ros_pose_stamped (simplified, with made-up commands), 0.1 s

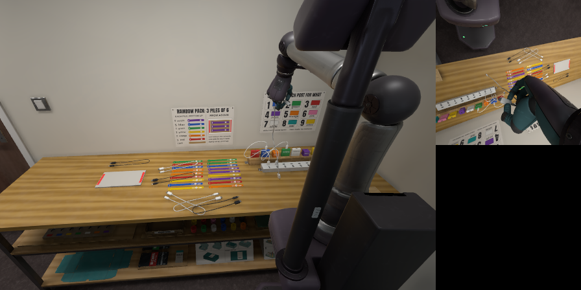R 426 97 541, 62 -44 -65, -37 57 -74, 2, tips 18 35 106, 18 58 108, 6 45 63, -10 43 56, -22 42 51. Base. Camera -380 354 823, 85 2 -52, 3 -100 0
pose: {position: {x: 0.4265, y: 0.0970, z: 0.5408}, orientation: {x: -0.313, y: 0.853, z: -0.345, w: 0.236}}
gripper: {position: 0.0017}
thumb: {thumb_x: 0.0182, thumb_y: 0.0349, thumb_z: 0.1062}
index: {index_x: 0.0184, index_y: 0.0585, index_z: 0.1080}
middle: {middle_x: 0.0063, middle_y: 0.0446, middle_z: 0.0626}
ring: {ring_x: -0.0103, ring_y: 0.0430, ring_z: 0.0558}
little: {little_x: -0.0219, little_y: 0.0418, little_z: 0.0511}
base: {forward: 0.0000, left: 0.0000, turn_left: 0.000}

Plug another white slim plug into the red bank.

pose: {position: {x: 0.4264, y: 0.0970, z: 0.5409}, orientation: {x: -0.313, y: 0.853, z: -0.345, w: 0.237}}
gripper: {position: 0.0000}
thumb: {thumb_x: 0.0194, thumb_y: 0.0519, thumb_z: 0.0953}
index: {index_x: 0.0224, index_y: 0.0405, index_z: 0.0951}
middle: {middle_x: 0.0063, middle_y: 0.0446, middle_z: 0.0625}
ring: {ring_x: -0.0106, ring_y: 0.0424, ring_z: 0.0560}
little: {little_x: -0.0214, little_y: 0.0413, little_z: 0.0512}
base: {forward: -0.0001, left: -0.0001, turn_left: 0.000}
